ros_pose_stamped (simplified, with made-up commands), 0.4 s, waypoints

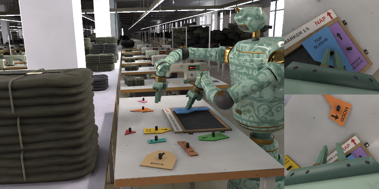R 551 -242 88, 13 -8 -99, -58 -81 -1, 28. L 367 -202 47, 26 -40 -88, -82 -57 2, 13. Base. Camera 924 1279 491, -17 -96 -23, -98 19 -3
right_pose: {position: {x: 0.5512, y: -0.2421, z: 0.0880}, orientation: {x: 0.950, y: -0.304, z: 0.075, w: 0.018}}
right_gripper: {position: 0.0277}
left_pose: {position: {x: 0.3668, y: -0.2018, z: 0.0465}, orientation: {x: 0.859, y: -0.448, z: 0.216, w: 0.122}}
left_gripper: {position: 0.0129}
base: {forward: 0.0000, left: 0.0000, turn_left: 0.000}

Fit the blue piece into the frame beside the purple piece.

right_pose: {position: {x: 0.5513, y: -0.2419, z: 0.0881}, orientation: {x: 0.950, y: -0.304, z: 0.075, w: 0.018}}
left_pose: {position: {x: 0.3666, y: -0.1985, z: 0.0413}, orientation: {x: 0.856, y: -0.452, z: 0.219, w: 0.121}}
left_gripper: {position: 0.0000}
